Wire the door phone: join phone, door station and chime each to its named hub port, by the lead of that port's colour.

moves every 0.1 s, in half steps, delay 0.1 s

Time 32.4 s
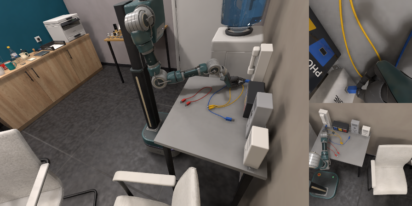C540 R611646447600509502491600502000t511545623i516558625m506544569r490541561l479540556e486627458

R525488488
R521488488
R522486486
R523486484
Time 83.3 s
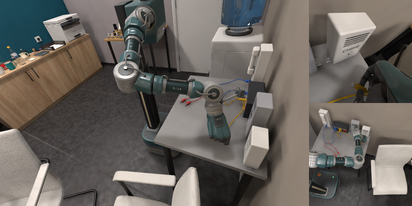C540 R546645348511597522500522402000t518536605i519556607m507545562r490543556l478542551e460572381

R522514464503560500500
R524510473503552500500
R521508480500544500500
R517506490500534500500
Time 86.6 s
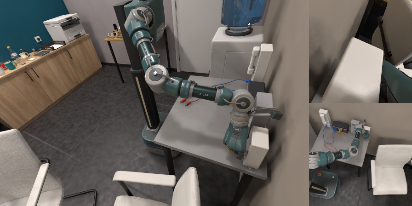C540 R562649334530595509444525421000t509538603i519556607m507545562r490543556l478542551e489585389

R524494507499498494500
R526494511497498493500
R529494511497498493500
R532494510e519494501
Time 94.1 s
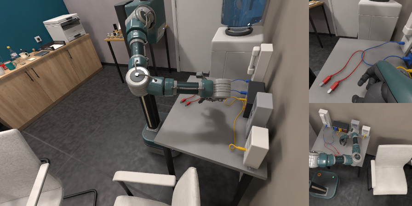C540 R538637408451584525555508583012t515528624i515566625m506543574r490540566l479539559e473583386

R486510551505438503500
R488510548504438505500e559516517
R489510544504440505500e564500510
R488510538503440507500e564484506
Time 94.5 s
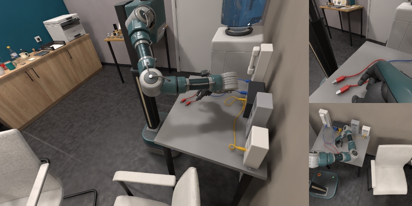C540 R535639416443582506518506598013t515527624i515567625m506543574r490540566l479539559e482587388

R488510535503440507500e565476504
R488512531503440507500e569474506
R490512525503440507500e566474510
R490510518500446507500e561472511
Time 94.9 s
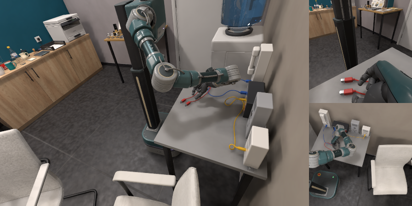C540 R533642422442579479469503595013t515527624i515567625m506543574r490540566l479539559e499581390

R492508511500456507500e554474511
R494506508499468504500e538480509
R497504505500478503500e524488507
hold
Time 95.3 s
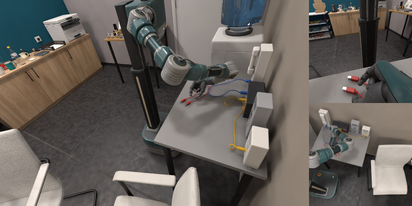C540 R532643423447576463444501583013t515527624i515567625m506543574r490540566l479539559e507578392

R499500502500496500500
hold
hold
R483504503500502500500e493490493
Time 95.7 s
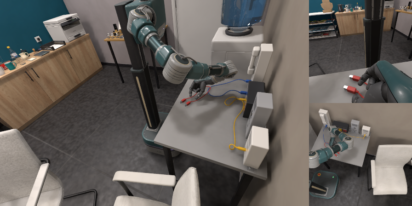C540 R532643423449576460439501580013t515527624i515567625m506543574r490540566l479539559e508577392

R467508502e486484485
R462518498500504500500e480492486
R468526497498506499500e481504492
R480530501
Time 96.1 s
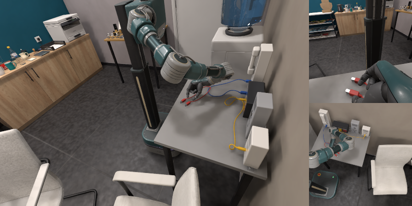C540 R527645423448576461441501580013t515527624i515567625m506543574r490540566l479539559e506575390

R492528501500502500500
R498522503
R499516502t500503500i500498500
R499508502t500505500i500496500
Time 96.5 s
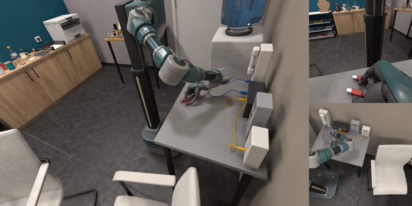C540 R524652423447576462442501582013t515527624i515567625m506543574r490540566l479539559e505578391

R498504503t500505500i500495500
Rt500504500i500495500
R500500503t500504500i500495500
Rt500504500i500495500
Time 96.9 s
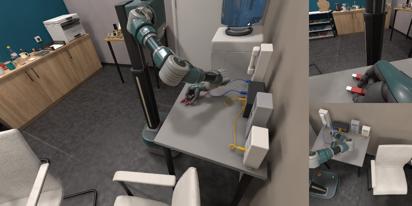C540 R524653423448576462442501582005t515532624i516562625m506543574r490540566l479539559e505578391

R499500502t500504500i501495500
R499502502t501507498i502491497m500500499
Rt502522491i504477490m500500497r500500498l500500498
R499502502t504535481i507465479r500500497
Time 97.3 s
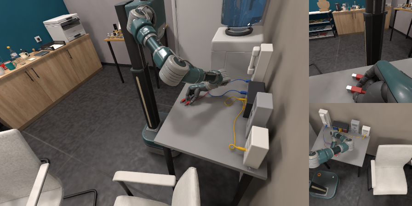C540 R524653423448576462442501582002t515535625i516559626m506543574r490540566l479539559e505578391

Rt505538479i506463477m500500497r500500497l501500497
R498496503t506538479i504462476m500500497r500500497
R498488503m500500497r500500497l501501498
R499472502m500500497r500500497l500501498
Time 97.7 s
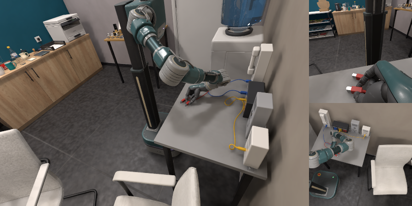C540 R524653423448576462442501582000t514537624i516557625m506543570r490540562l479539556e505578391

R499464502m500500497r500500497l500500498
R500474503m500500497l500500498
Rm500500497r500501497l500501498
hold
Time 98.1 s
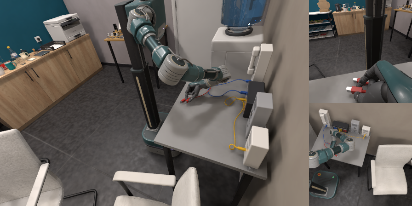C540 R524647423448576462442501582000t514537624i516557625m506544566r490540559l479540554e504576389

R499498502t508538479m500501498l500501498
R499498502498502499500t507536480i507464478m500501498r499501499
R495492504495514497500t507534482i507466480l500501499
R491486506491528496500t507533484i507467482r500502499
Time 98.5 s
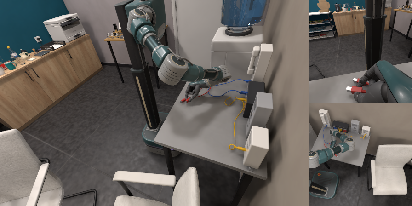C540 R524647423448576462443501582000t514537624i516557625m506545563r490541557l478541551e503576389

R485480507486544495500t507532485i506468483
R484476506482552495500t506531485i506469484e447474471
R483474507481556496500e445470471
R484474509480558498500t506530486i506470484e445470474
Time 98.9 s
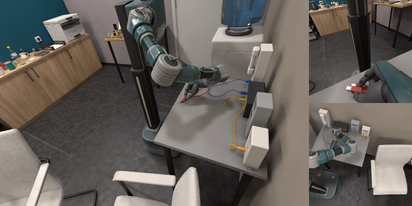C540 R522643424441575471468511594000t515536624i516558625m506545563r490543556l478542551e495572385

R485476507478558500500
R489478505479556502500
R491480503478556507500
R493480503479556510500
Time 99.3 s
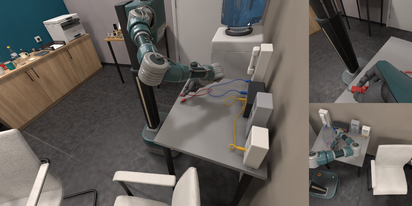C540 R519638425432572486508526596000t515536624i516558625m506545563r490543556l478542551e484567380

R494482501479556510500t505529487i506471485
R498484499479556512500
R502486497480556515500
R503486495481556516500
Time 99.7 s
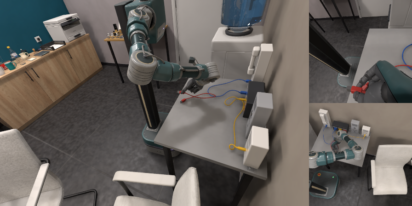C540 R518635426425566505542542580000t515536624i516558625m506545563r490543556l478542551e475563378

R506488495481554516500
R510490492483554517500
R514492490485556521500e482482497
R515494489487556522500
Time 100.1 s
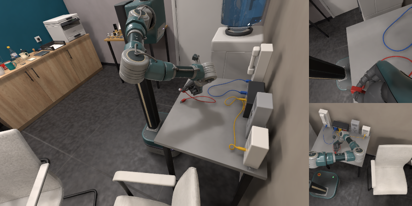C540 R519632425424559528563557552000t515536624i516558625m506545563r490543556l478542551e469559377

R518496485488554524500
R520498485490554525500
R524500483492554526500
R527502482493554524500
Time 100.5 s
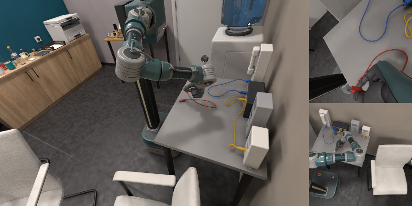C540 R523631422431550553567571520000t515536624i516558625m506545563r490543556l478542551e466557377

R528502481496554524500
R529504479497556525500
R532506478499556526500
R535508478502556526500
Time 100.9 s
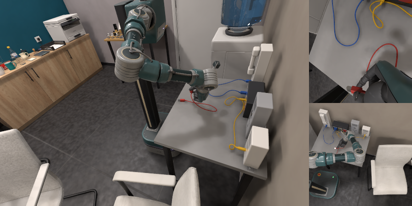C540 R530631419449541576555583493000t515536624i516558625m506545563r490543556l478542551e466557377

R538510477503554524500
R540510477504554522500
R540510477507556522500e510502500
R540512477507556522500e510502500
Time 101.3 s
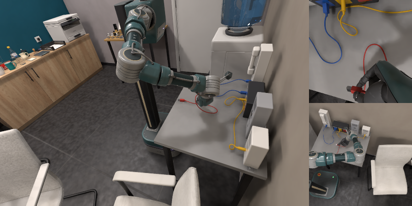C540 R539633414477532592533591477000t515536624i516558625m506545563r490543556l478542551e467558377

R544514475508556520500e512508501
R546516476509558519500e509510501
R546516476511558515500e506510502
R545516478512558514500e506510502
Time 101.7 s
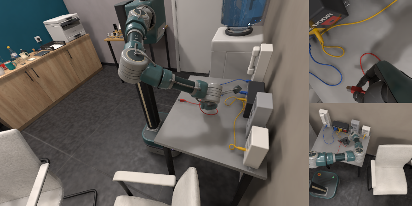C540 R550636408512525596509596474000t516536624i516558625m506545563r490543556l478542551e469559377

R545516478512558514500
R547518479514558512500
R547518479513558509500
R547518479514558508500
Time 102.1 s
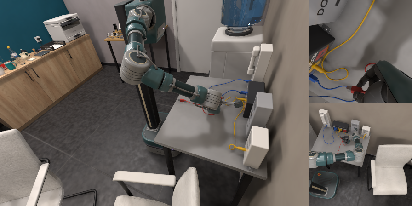C540 R561639402549519585490598484000t516536624i516558625m506545563r490543556l478542551e470561378

R544518482513560506500
R543518484512558504500
R535516488510552502500
R528512491509544501500
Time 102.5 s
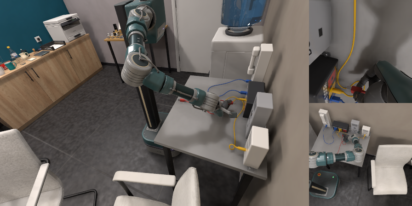C540 R572643397579514559483598500000t516536624i516558625m506545563r490543556l478542551e471564378

R519508497506534499500
R511504498503522500500
R504502501502512501500
R502498501500504500500
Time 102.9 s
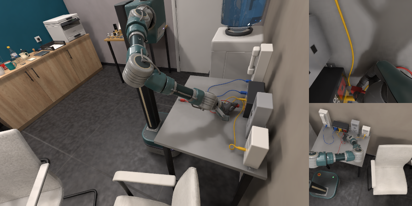C540 R578646394592512538484598509000t516536624i516558625m506545563r490543556l478542551e472565379

hold
hold
R504498501495498497500
R510500500493496493500
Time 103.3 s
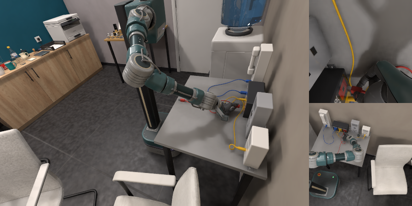C540 R578646394593511536484598509000t516536624i516558625m506545563r490543556l478542551e472565378

R510500500495498494500
R508500499
R507496497
R508496499
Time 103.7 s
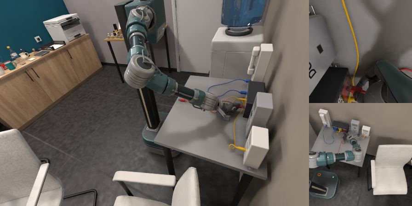C540 R580646393592509537487599506000t516536624i516558625m506545563r490543556l478542551e472567379

R508498499
R508498499e513498499
R511498498e513496499
R512498496e509502501
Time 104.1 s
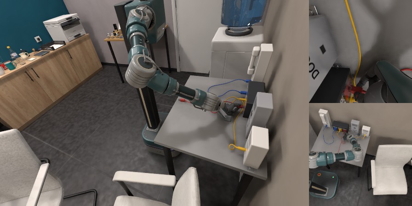C540 R581646392592510537487599506000t514536624i516558625m506545563r490543556l478542551e474567379

hold
hold
hold
R509496501496512499500
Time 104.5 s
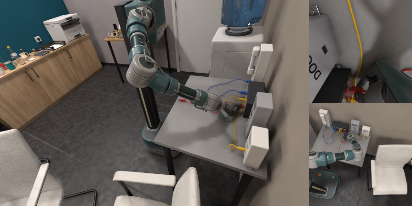C540 R582646392592510537487599506000t514536624i516558625m506545563r490543556l478542551e475567379

R509496504492524497500
R509496504492530497500
R510494502493530495500
R512494501493524495500
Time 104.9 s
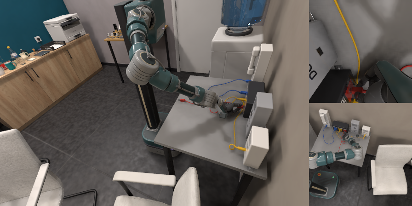C540 R582646392597510522489599504000t513537624i516558625m506545563r490543556l478542551e477563378

R510494500495518497500t506522492i504477490
R508494499497512498500t502507498i501492498
R506496499498508499500t500499500i499500500
R503498502497508498500t500498500i499501500
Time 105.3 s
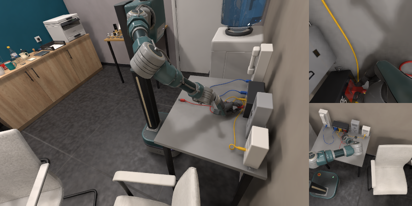C540 R582646392599508512491600503001t513536624i516559626m506545563r490543556l478542551e483557378

R500498507497510498500t501498500i500501499
R488498514497510498500t500498500i500501499
R477500518498510499500t500498500i500503500
R471502521497508500500
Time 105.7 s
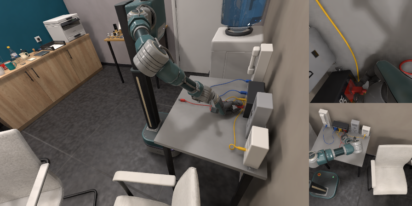C540 R582646393600507505493600501005t513533624i516561625m506545563r490543556l478542551e486555378

R475502519497506500500i500501500
R486500512t500499500m500500501r500499501l500500501
R494500505500502500500t501499500m500499505r500498504l500498503
R498500503m500499504l501497504
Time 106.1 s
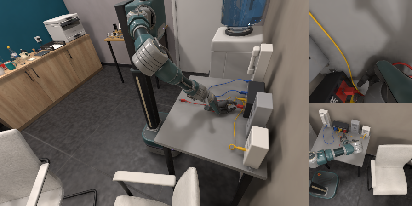C540 R578646396600507501493600500007t513532624i516563625m506544563r490542557l478542552e485554378

Rt501499500m500499507r500499506l500499504
Rr500499505l500500502
Rm500501504r500499504l500500502
R499498504m500500502
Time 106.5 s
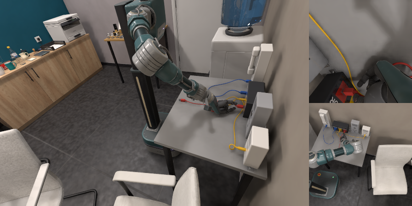C540 R577647396600507501493600501007t514531624i516563625m507543571r490540563l478540556e485555378

R501496506m500500502r500500502l500500502
Rt501500501m500500502
R500498503l500500502
Rl501499502
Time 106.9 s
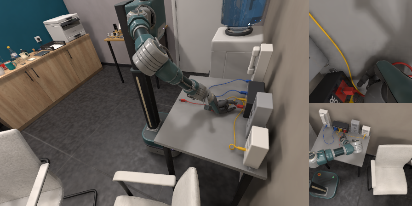C540 R578646396600507501493600501008t515530624i516563625m507543573r490540566l478540558e485554378

hold
hold
Rt500506500i500495500
hold
Rt500507500i500495500
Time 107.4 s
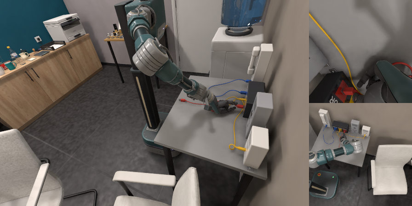C540 R578646396600507501493600501004t515533625i516560626m507543574r490540566l479539560e485554378

Rt500507499i501495500
Rt500507499i501495500
Rt500507499
R502498501t500508499i500499499
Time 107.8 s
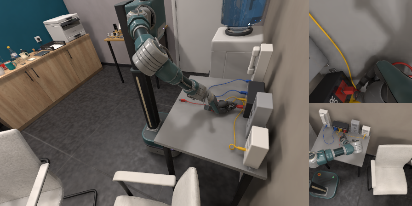C540 R577646396600507501493600501000t515538625i516556626m507543574r490540566l479539560e485554378

R504498498t501509497i501492497
R508496496t502517493i503482493m500500498r500501498l500500498
R512494494t504525488i505473488m500500497r500500497
R516492491t504528487i505472487m500500497l501500497
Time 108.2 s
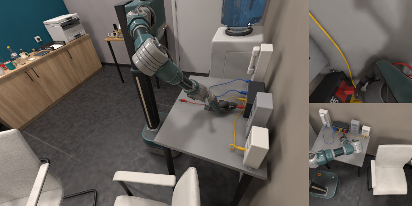C540 R578646396600508501492600501000t514540625i516556626m507544573r490541565l479539559e485554378

R521488488t504527488m500500497r500500497
R525486486m500500497r500500497l501501497
R529484483m500500497r500500497
R531484483m500500497r499500497l500500498
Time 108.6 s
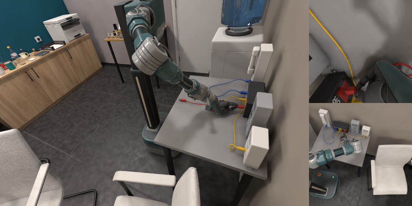C540 R578646394600508502491600501000t514540625i516555626m507544569r491540561l479540555e486554378

R531486487m500500497r499500497l500500498
R532484486m500500497l500500498
Rm500500497r500501498l500501498
Rm500501498
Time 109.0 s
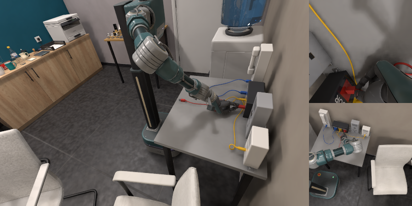C540 R579645394600509502491600502000t514540624i516556626m507544565r490540558l479540553e487553378

Rl500501499
Rm500501499r500501499l500501499
hold
R525488488r500502499
R513496495
R503502500
R497504505e497508500
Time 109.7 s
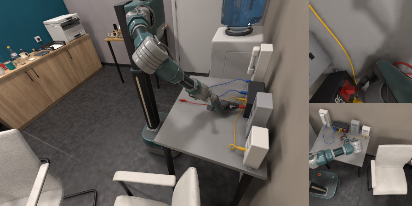C540 R579645394600509502491600501000t514540624i516556626m507545563r490543556l478542551e486553378

R493504507e496504499
R494502505e496502499
hold
hold
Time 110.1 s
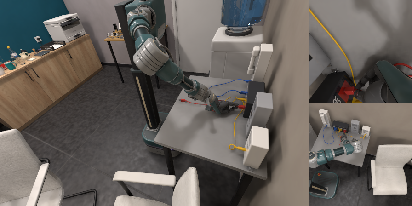C540 R579646395600507501493600501000t515540625i517555626m507545563r490543556l478542551e486554378

hold
R498500503t503525489i504474488
Rt502513494i502486493m500500502r500498502l501499502
R498500503t501495499i499503499m500499507r500498506l501498505
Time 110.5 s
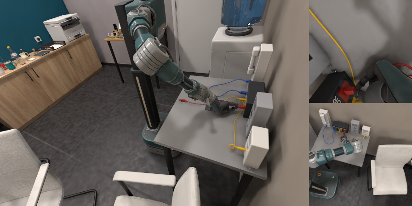C540 R579646395600507501493600501000t515540625i517555626m507545563r490543556l478541551e486554378

R496500502t500487500i498512500r500498509l501498507
R488498496t500487500i498513500l500499506
R478492490t500490500m499500502r500500504
R467486477t501497500i500503500m499500502
